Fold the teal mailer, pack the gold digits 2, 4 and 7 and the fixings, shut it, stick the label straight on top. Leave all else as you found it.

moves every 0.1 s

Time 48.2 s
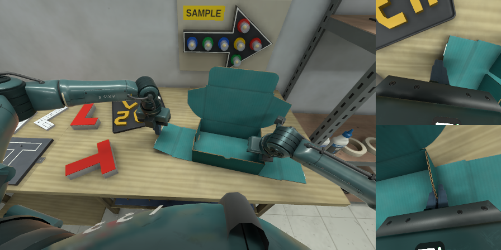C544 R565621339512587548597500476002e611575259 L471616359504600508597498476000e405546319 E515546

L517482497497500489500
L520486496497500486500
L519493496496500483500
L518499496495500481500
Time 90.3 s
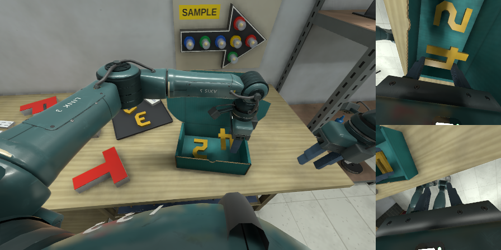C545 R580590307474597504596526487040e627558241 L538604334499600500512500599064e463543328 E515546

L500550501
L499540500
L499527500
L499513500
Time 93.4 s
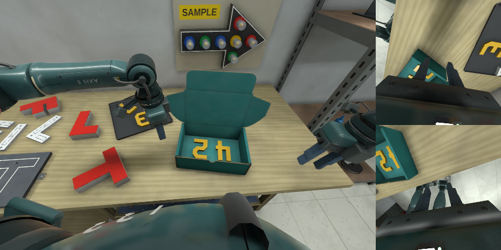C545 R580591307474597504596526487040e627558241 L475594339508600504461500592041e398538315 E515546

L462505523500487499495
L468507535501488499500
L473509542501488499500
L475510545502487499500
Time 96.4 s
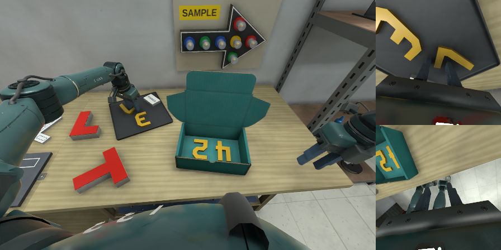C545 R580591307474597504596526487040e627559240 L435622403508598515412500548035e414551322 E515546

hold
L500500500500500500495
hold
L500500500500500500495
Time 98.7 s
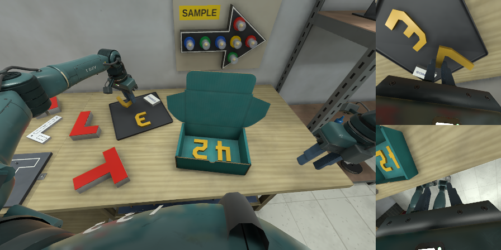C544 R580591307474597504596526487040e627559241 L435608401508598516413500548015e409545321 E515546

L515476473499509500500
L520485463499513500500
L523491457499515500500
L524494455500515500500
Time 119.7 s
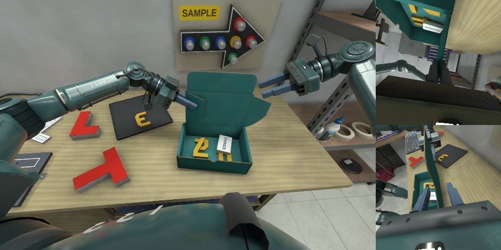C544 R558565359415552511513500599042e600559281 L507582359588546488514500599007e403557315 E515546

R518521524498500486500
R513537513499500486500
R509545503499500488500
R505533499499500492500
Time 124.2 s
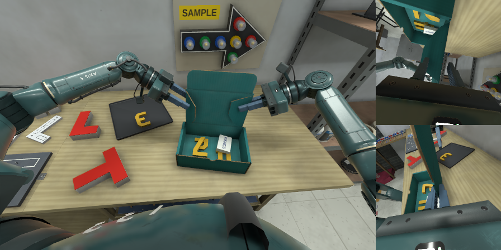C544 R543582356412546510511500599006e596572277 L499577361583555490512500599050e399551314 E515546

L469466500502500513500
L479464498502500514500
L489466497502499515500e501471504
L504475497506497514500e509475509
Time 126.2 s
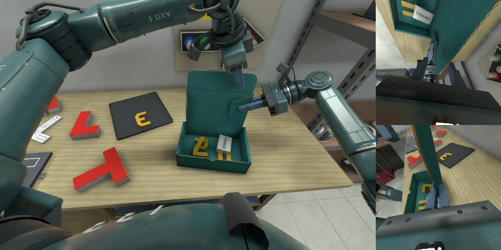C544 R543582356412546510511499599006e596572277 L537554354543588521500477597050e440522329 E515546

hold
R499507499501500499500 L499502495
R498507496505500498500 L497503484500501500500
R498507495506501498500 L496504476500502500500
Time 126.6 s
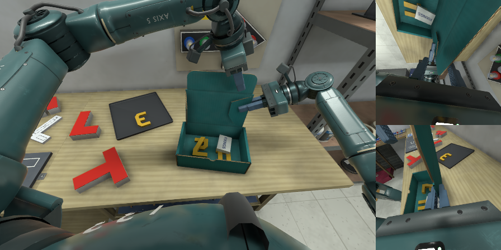C544 R543582355412546511511498599006e597574275 L537554352544588521500477597050e439522329 E515546

L496505473
R500507498503500498500 L496511469
R499508495507500498500 L495521462
R499508492512501497500e511510481 L495534460499501501500
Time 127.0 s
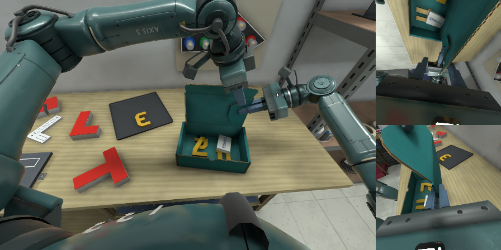C544 R542582353412546515510488599006e599576272 L535557339544587522501475597051e435523329 E515546

R499510490515502497500 L496544465
R499511489516502497500 L497546475
R499511489517501497500 L499543483
R499512489517501497500 L500537489
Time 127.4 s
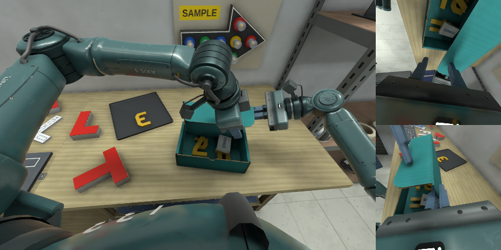C544 R541583348414544527510464593006e603582262 L533574326544587521502475597050e435530330 E515546

R499513490517501497500 L500531491
R499513490517501497500 L500527492e501511501
R499514490516501497500 L500525492
R499514491516500498500 L500523492
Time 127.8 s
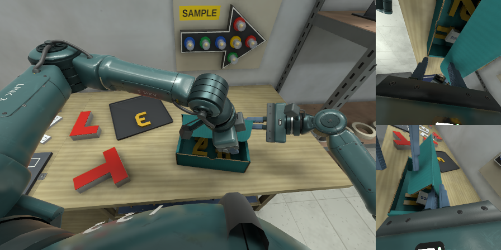C544 R541588342416537540509436577006e604588250 L532586321544587521502476597050e436535330 E515546

R499514491516500498500 L500523492
R499514491516500498500 L500523494
R499514492515500498500 L500522494
R499514493514500498500 L500521495
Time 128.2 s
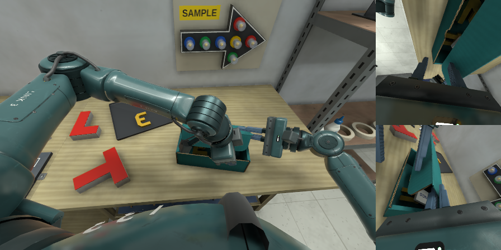C544 R540592339417529548506420559006e602594240 L532594317544588521502476597050e437540330 E515546

R499514493513500498500 L500521495
R499513494513500499500 L500520495
R499513495512500499500 L500520495
R500510496509500499500 L500515496
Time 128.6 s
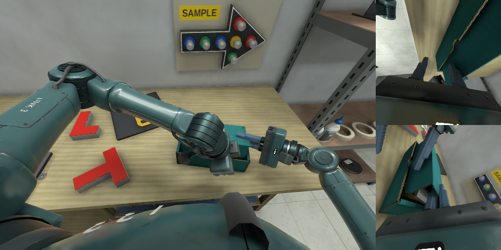C544 R540597336418519554503407537006e598599233 L532602314544588520502476597050e437545330 E515546

R500506498 L500508499
hold
hold
hold
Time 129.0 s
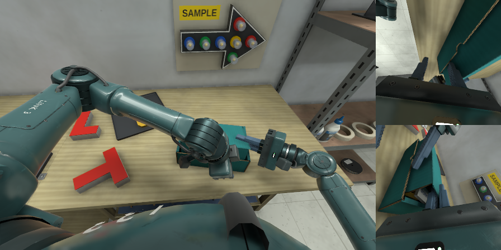C544 R540598335419517555502406533006e597600232 L531604313544588520502477597050e437547329 E515546

L494483498500501500462e495486501
L488464496500503500500
L487463502501505502500
L490473511501507505500
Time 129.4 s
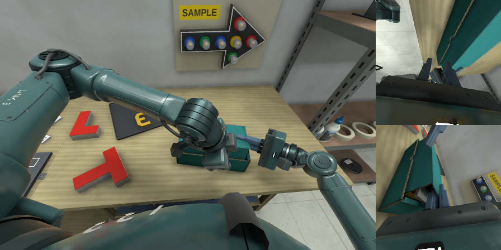C544 R540598335419517555502406533006e597600232 L527591313543588518508476597028e433538330 E515546

L492486518501511508500
L492495522501514509500
L493499523501515509500
R500502500499500501512 L493500523502515510500
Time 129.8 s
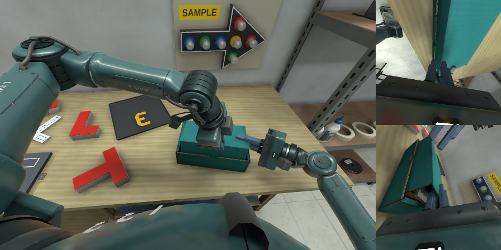C545 R540598335419517555502406533006e597600232 L524589322534593512531476592012e431532329 E515546

L493502522502516510500
L494503520502515509500
R500501500499500500500 L496510514502509506500
R502501500499500500497 L498515507
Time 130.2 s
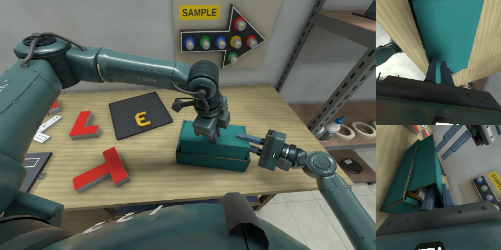C545 R540599335418518555503406534018e597600231 L522591329526596510548478585012e432531329 E515546

R514500498500500500491 L499512503
R529499496
R544500494500500500509
R549499493e516489490
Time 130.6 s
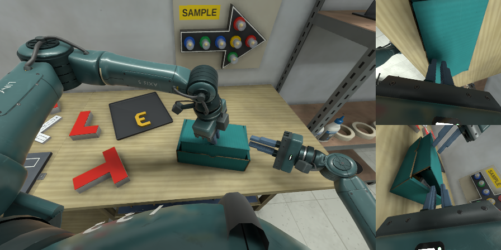C545 R551598334418518555503406534012e600598229 L522593330526596510548478585012e432533329 E515546

R532500495e512491493
R510500498
hold
hold
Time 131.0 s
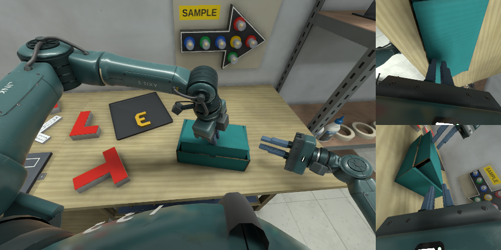C545 R559598332418518555503406534018e603596227 L522593330526596510548478585012e432533329 E515546

hold
hold
hold
R502498501494505501492 L500510500
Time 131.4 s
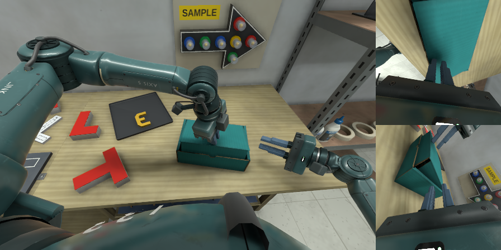C545 R559598332419518555503406535018e603596227 L522594330526596510548478585012e432533329 E515546

R504497502488509501500 L500519500
R504496502485511501500 L500521500
R504496501485511501500e509492497 L500518500500501500500e502505500
R504496501485511501500e516484497 L500516499
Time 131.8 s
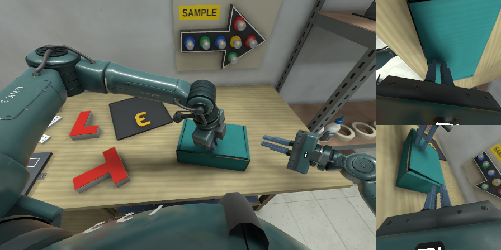C545 R561596333428530563512416553010e608592224 L521602330526596510549478585012e433536330 E515546

R504496501485511501500 L500514499500500500500
R505496501485511501500 L500509499
R505496501485511502500
R504496500485511502500 L500498500
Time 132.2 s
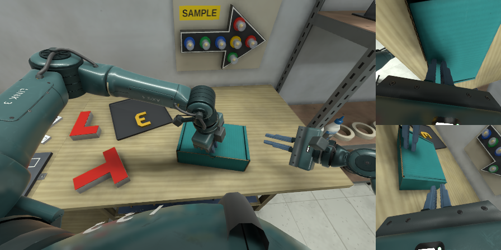C544 R563595333438543566524430567010e615584225 L521605330526596510548478585012e433538330 E515546

R504496500485511502500 L499489499500500500514
R504496500485511501500 L494471497
R504496500486510501500 L489459495
R503497500491506501500 L492471496
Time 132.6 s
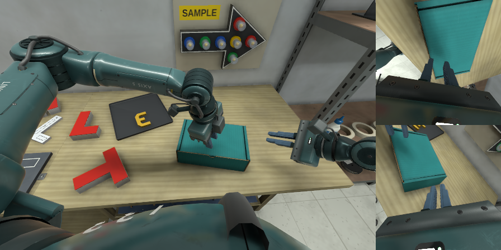C545 R564593333446554565535444575010e618581228 L519594328526596510548478585026e430532329 E515546

hold
R500501500 L500500500
hold
hold
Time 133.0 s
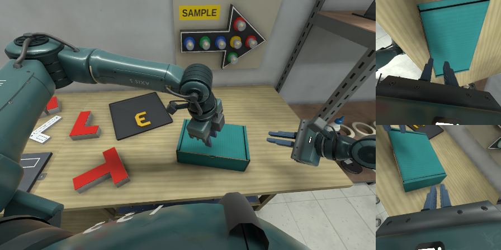C545 R564593333447556564536446576010e618580229 L518591328526596510548478585026e429531329 E515546

R500500500
hold
R500500500500501500500
hold
hold
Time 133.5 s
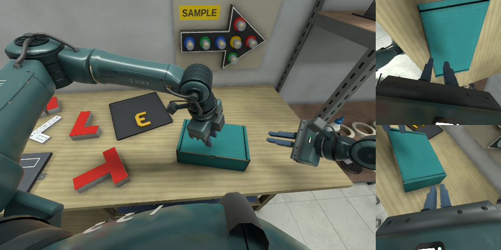C545 R564593333448556565537446576010e618580229 L518592328526596510548478585026e429531329 E515546

R502498500494504500500 L491501506495494500512
R504496499488509501500 L482503512491487499500
R504495499485511501500 L478503515489484498500
R504496499485511501500 L479502514489485498500
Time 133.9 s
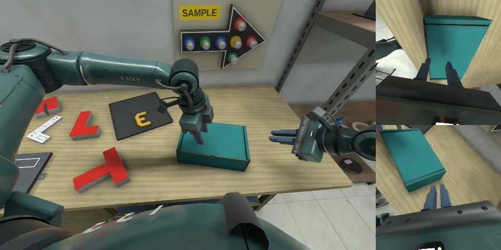C545 R566591333455566560548460578010e618579232 L511592333526596502532489594038e422533327 E515546

R504496499485511501500 L480502514489485498500
R504496499485511501500 L479502514490485497500
R504496498485511501500 L479500513490485497500
R503496498485511501500 L480499513490484496500
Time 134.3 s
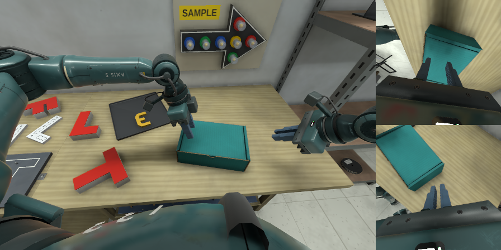C545 R568590332462576553560477577010e618577240 L503593338530595494512502599038e413536324 E515546

R503495498486511501500 L480499513491484496500
R504495498485511501500 L480499513491485496500
R503495498485511502500 L480498513491485495500
R503496498486510501500 L481497513492484495500
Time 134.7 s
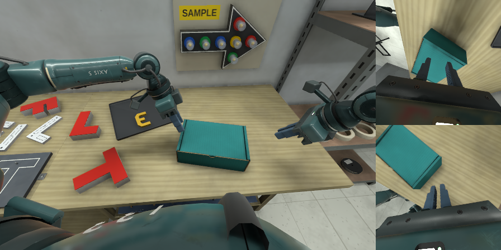C545 R569588331469587539574497567010e617574249 L493592345540591489487518598038e404538319 E515546

R502497498492506500500 L480497513492484495500
L480497513492484494500
L480496513492485494500
L479496513492485494500
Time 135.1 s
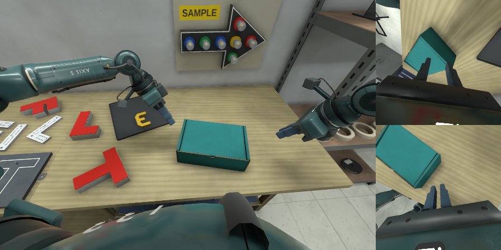C545 R570587331470588536576499565010e616573251 L484590351550586488467531589038e396539314 E515546

L479496514493484493500
L479495514493484493500
L478495513493484493500
L477494514493484493500e485497485
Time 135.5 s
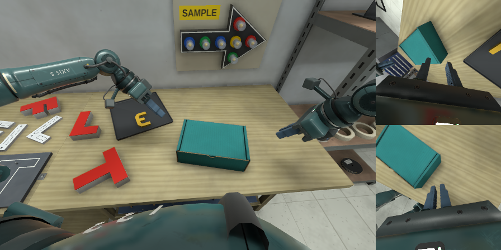C545 R570587331470588536576499565010e616573251 L476589356560580492453543577038e389540307 E515546

L476494514494484493500
L476494514494484493500
L475495513494485492500
L474494513495485492500
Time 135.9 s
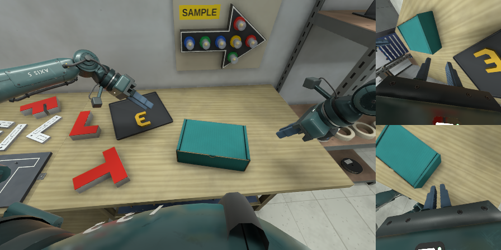C545 R570587331470588536576499565010e616573251 L466586362570572500442556559038e383539301 E515546

L472494514495484492500
L471494513495484492500
L471494513496484492500
L470494512496484492500
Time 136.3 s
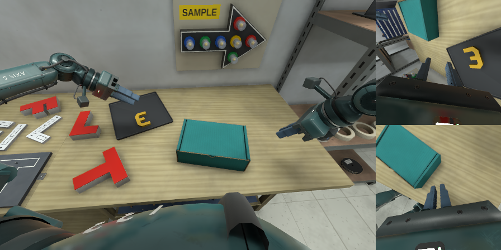C545 R570587331470588536576499565010e616573251 L451583369577562515437568537038e378539293 E515546

L468494511496484491500
L467495510496484491500
L466495510496484492500
L465495510496484492500
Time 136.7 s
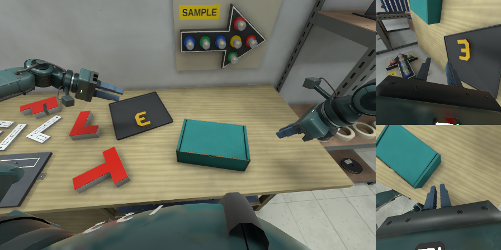C545 R570587331470588536576499565010e616573251 L437580373579553530440578518038e374538286 E515546

L464495508497484491500
L462496506498484491500
L462496505498484491500
L461496505497484491500
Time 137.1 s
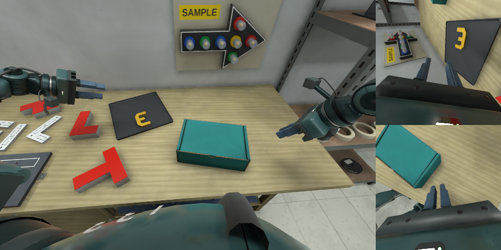C545 R570587331470588536576499565010e616573251 L422579376577545545448585503038e371536278 E515546

L459497503497484491500
L458497501498484491500
L458498500498483491500
L457498499498483491500
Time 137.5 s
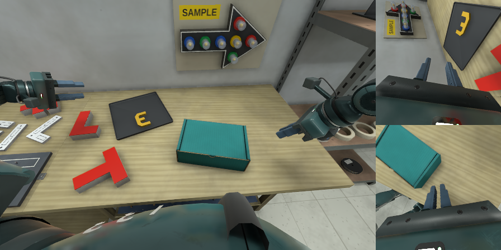C545 R570587331470588536576499565010e616573251 L402577377568536564464592486038e369534271 E515546

L456499496499484491500
L455499494499484491500e496498483
L455500492499484491500
L458500492499485492500
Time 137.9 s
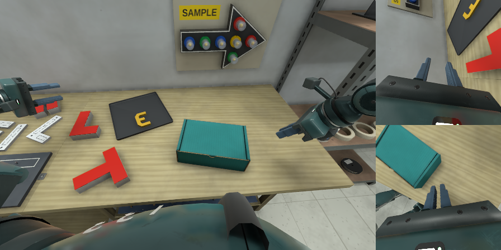C545 R570587331470588536576499565010e616573251 L382577374555529578481596478038e368532264 E515546

L474501495499491495500
L491500499500497498500
hold
hold
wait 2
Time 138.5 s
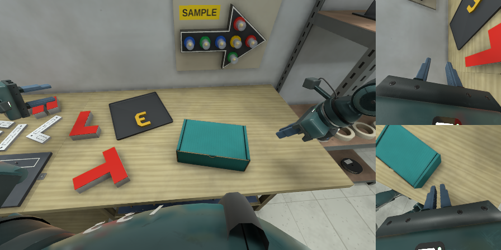C545 R570587331470588536576499565010e616573251 L377577373552527581485596477038e367532262 E515546

hold
B500501501
B499503501
B498506501
R499500500 B498508502
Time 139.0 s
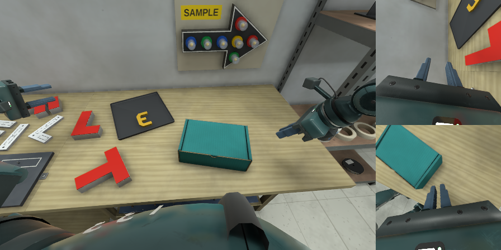C545 R570587331470588536576499565010e617573251 L378577373552528581485596477038e368532262 E515546

B498509502
B497511503
B496513503
B496514504
